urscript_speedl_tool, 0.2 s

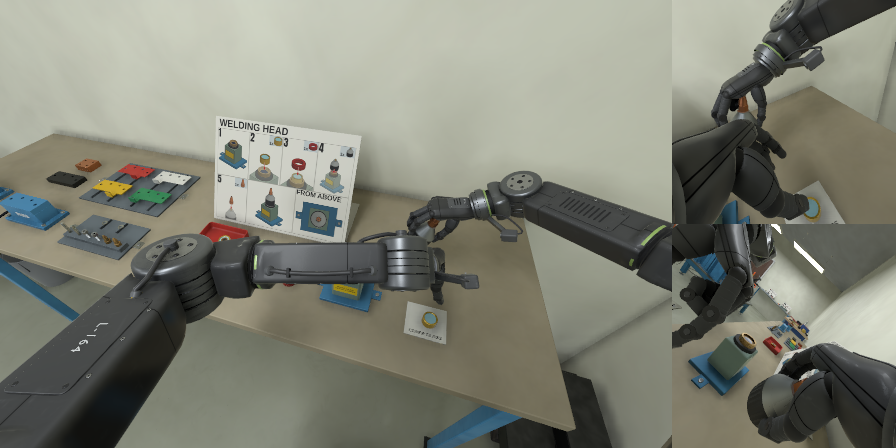R 196 461 427, -40 92 6, -90 -40 14, 45, tips 13 9 105, 20 66 105, 6 66 106, -9 36 47, -18 35 42. L 198 457 289, 39 91 -13, -31 -1 -95, 32, tips 13 -9 105, 12 -69 106, 5 -37 62, -8 -34 55, -18 -33 50. Base. Head -6 45. Camera 604, 0 71 70, 100 0 0

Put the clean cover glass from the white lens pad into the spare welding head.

speedl(in_tool([0.000, 0.000, 0.000, 0.00, 0.00, 0.00]), a=5) # right
rq_move(159) # right
set_thumb([0.000, 0.000, 0.000]) # right
set_index([0.000, 0.000, 0.000]) # right
set_middle([0.000, 0.000, 0.000]) # right
set_ring([0.000, 0.000, 0.000]) # right
set_little([0.000, 0.000, 0.000]) # right
speedl(in_tool([-0.080, 0.003, 0.189, -0.16, -0.01, 0.29]), a=5) # left
rq_move(155) # left
set_thumb([0.000, 0.000, 0.000]) # left
set_index([0.000, 0.000, 0.000]) # left
set_middle([0.000, 0.000, 0.000]) # left
set_ring([0.000, 0.000, 0.000]) # left
set_little([0.000, 0.000, 0.000]) # left
set_base([0.000, 0.000, 0.00])
set_head([0.00, 0.00])
